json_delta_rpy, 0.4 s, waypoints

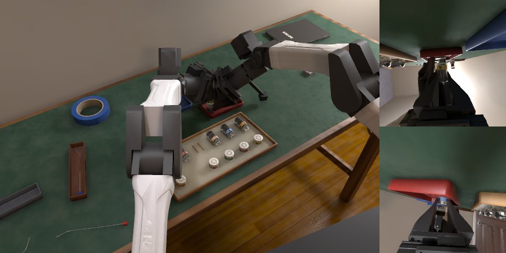R 640 -71 17, 24 76 -61, -97 23 -10, 24. L 643 -53 59, 29 -87 -40, 95 31 2, 21. Camera -59 261 686, 67 -24 -70, -36 -93 -3

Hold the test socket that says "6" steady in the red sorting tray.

{"right": {"position": {"x": -0.5, "y": 0.6, "z": 0.0}, "grip": 0.30}, "left": {"position": {"x": -1.3, "y": 0.4, "z": -3.5}, "rotation": {"roll": 0.2, "pitch": 0.5, "yaw": 0.1}, "grip": 0.14}}
